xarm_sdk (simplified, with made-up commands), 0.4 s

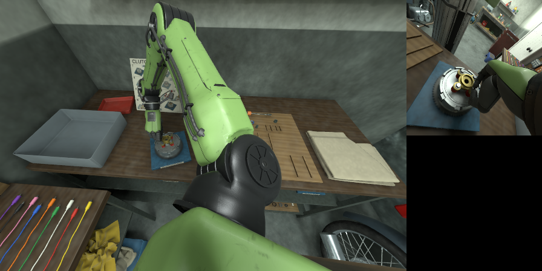R 424 -345 94, 0 2 -100, -43 90 2, 0, tips 18 35 106, 19 56 108, 6 43 71, -10 40 63. Base. Head -66 52. Camera 81 -69 609, 25 -56 -79, -91 -41 0
arm.set_servo_cartesian([423.6, -345.1, 93.9, 179.1, 0.1, -154.5])
arm.set_gripper_position(0)
arm.move_thumb(17.8, 34.9, 106.1)
arm.move_index(18.8, 55.6, 108.1)
arm.move_middle(6.1, 43.2, 70.7)
arm.move_ring(-9.9, 40.3, 62.9)
base.move(0.0, 0.0, 0.0)
head.move(-66.0, 52.1)

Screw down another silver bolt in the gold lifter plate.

arm.set_servo_cartesian([424.6, -346.7, 93.8, 181.0, 0.2, -168.3])
arm.move_thumb(18.1, 42.8, 102.2)
arm.move_index(19.8, 47.6, 104.1)
arm.move_middle(6.2, 43.3, 65.7)
arm.move_ring(-9.9, 41.3, 58.0)
